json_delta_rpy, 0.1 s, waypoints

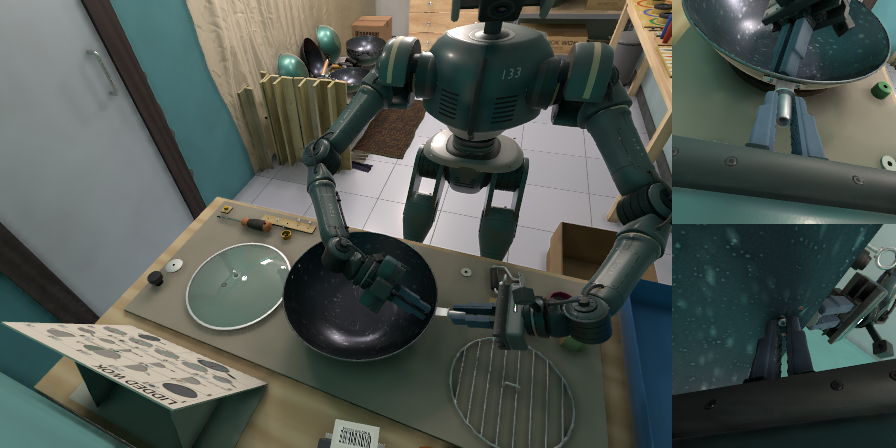R 585 -4 89, 12 92 -36, -65 35 68, 7. L 580 67 105, 1 -91 -42, -100 -1 0, 14. Base. Camera 1004 55 748, -63 -35 -69, -40 91 -10

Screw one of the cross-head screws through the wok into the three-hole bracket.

{"right": {"position": {"x": 0.8, "y": -0.9, "z": -4.3}, "rotation": {"roll": -6.8, "pitch": 34.0, "yaw": -20.8}, "grip": 0.05}, "left": {"position": {"x": -0.7, "y": -2.0, "z": -0.5}, "rotation": {"roll": 0.3, "pitch": 0.5, "yaw": -0.8}, "grip": 0.00}, "base": {"forward": 0.2, "left": 0.5, "turn_left": 0.0}}
